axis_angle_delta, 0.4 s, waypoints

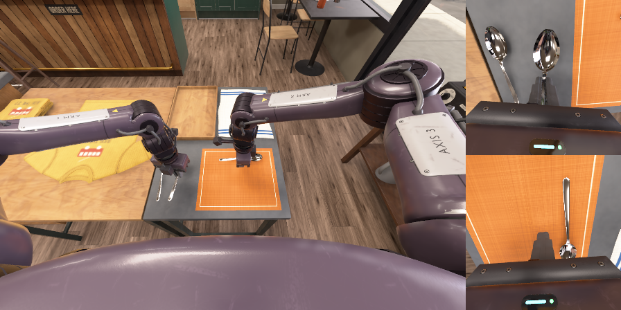R 463 -34 50, 0 0 -100, 100 1 0, 0. L 416 208 58, 0 0 -100, -19 -98 0, 6. Base. Head 0 57. Camera 125 1 646, 54 0 -84, 0 -100 0

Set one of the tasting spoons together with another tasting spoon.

right position: 5.2 -0.6 0.1; rotation: -0.04 0.16 0.99 2.0; gripper: 3.2
left position: 0.1 0.0 0.0; gripper: 0.0
base: 0.0 0.0 0.0
